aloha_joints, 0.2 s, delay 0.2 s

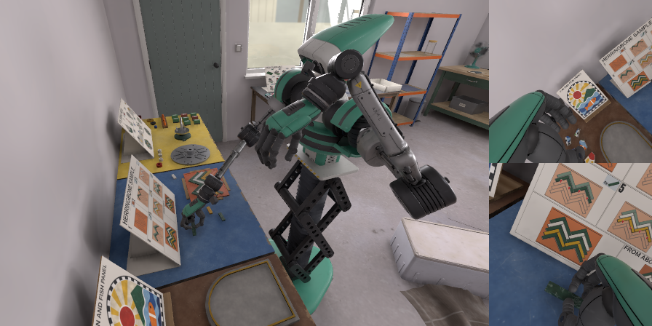R joints 39 12 -61 65 12 -48 65, 556 -1 19, 2 21 -98, 100 -6 1, 4, tips 18 33 107, 19 59 108, 7 45 63, -10 42 57, -22 41 51. L joints 69 74 -20 114 85 -105 26, 388 339 550, 0 0 -100, -99 11 0, 35, tips 15 -22 124, 21 -71 126, 4 -72 125, -12 -73 121, -28 -74 109. Torso joints 385. Base. Camera 633 751 837, -31 -78 -55, -94 35 3
[1.199, 1.284, -0.340, 1.997, 1.487, -1.835, 0.460, 0.36, 0.015, -0.022, 0.124, 0.021, -0.071, 0.126, 0.004, -0.072, 0.125, -0.012, -0.073, 0.121, -0.028, -0.074, 0.109, 0.686, 0.217, -1.072, 1.136, 0.215, -0.841, 1.131, 0.04, 0.018, 0.033, 0.107, 0.019, 0.059, 0.108, 0.007, 0.045, 0.063, -0.010, 0.042, 0.057, -0.022, 0.041, 0.051, 0.385, 0.000, 0.000, 0.000]

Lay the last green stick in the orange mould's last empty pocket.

[1.197, 1.286, -0.340, 1.998, 1.488, -1.833, 0.459, 0.37, 0.015, -0.022, 0.124, 0.021, -0.071, 0.126, 0.004, -0.071, 0.126, -0.012, -0.072, 0.122, -0.028, -0.075, 0.109, 0.519, 0.501, -0.995, 1.553, 0.103, -1.017, 1.311, 0.00, 0.017, 0.038, 0.104, 0.019, 0.053, 0.105, 0.007, 0.045, 0.063, -0.011, 0.043, 0.056, -0.022, 0.042, 0.050, 0.385, 0.000, 0.000, 0.000]
